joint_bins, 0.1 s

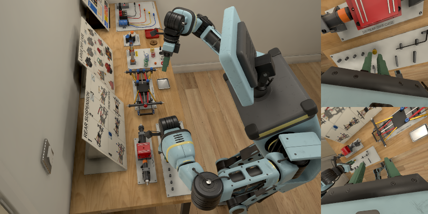R joints 144 62 -74 110 -68 102 -107, 452 -283 305, 19 21 -96, -28 -92 -26, 56. L joints 123 19 -93 99 -89 88 51, 480 35 55, 0 0 -100, -49 -87 0, 16. Torso joints 344. Base. Camera 603 755 1147, -8 -68 -73, -99 12 0

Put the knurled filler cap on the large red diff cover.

128 128 128 128 128 128 128 130 128 128 128 128 128 128 128 37 128 128 128 128
